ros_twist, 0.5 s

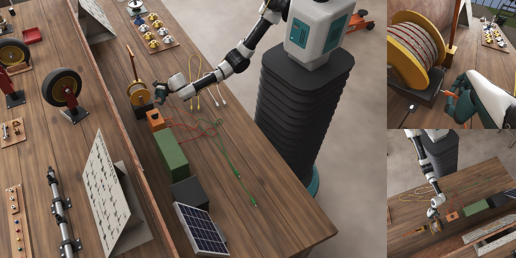R 545 -432 35, 41 0 -91, -19 -98 -9, 2, tips 19 33 106, 19 56 110, 6 45 64, -10 43 57, -22 41 52. Base. Camera 1050 716 1313, -33 -54 -78, -81 58 -5

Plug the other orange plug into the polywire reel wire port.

twist: {linear: {x: 0.012, y: -0.002, z: 0.003}, angular: {x: 0.00, y: 0.00, z: 0.00}}
gripper: {position: 0.000}
thumb: {thumb_x: 0.000, thumb_y: 0.004, thumb_z: 0.000}
index: {index_x: -0.001, index_y: -0.005, index_z: -0.002}
middle: {middle_x: 0.000, middle_y: 0.000, middle_z: 0.000}
ring: {ring_x: 0.000, ring_y: 0.000, ring_z: 0.000}
little: {little_x: -0.001, little_y: 0.000, little_z: -0.002}
cmd_vel: {linear: {x: 0.000, y: 0.000}, angular: {z: 0.000}}
